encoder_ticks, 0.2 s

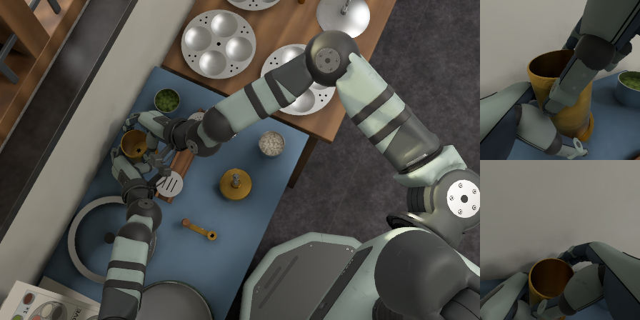R joints 104 17 56 93 32 32 16, 612 -6 89, 25 56 -79, 92 -40 0, 57, tips 11 -1 105, 20 68 105, 5 69 105, -9 34 51. L joints 91 21 52 85 6 25 -8, 608 -1 16, 13 -66 -74, -98 -20 1, 64, tips 13 0 105, 20 -77 106, 5 -77 105, -9 -36 46. Torso joints 705. Base. Camera 252 125 1272, 13 -19 -97, -80 -61 1
3230,2242,2684,3111,2412,2417,2235,57,11,-1,105,20,68,105,5,69,105,-9,34,51,3081,2282,2639,3018,2111,2334,1960,64,13,0,105,20,-77,106,5,-77,105,-9,-36,46,705,0,0,2048

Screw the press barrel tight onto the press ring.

3237,2290,2617,3058,2202,2209,1986,57,11,-2,105,20,69,105,6,68,105,-9,34,51,3079,2281,2640,3014,2114,2331,1963,49,16,-40,100,19,-59,105,4,-57,102,-9,-36,47,704,0,0,2048
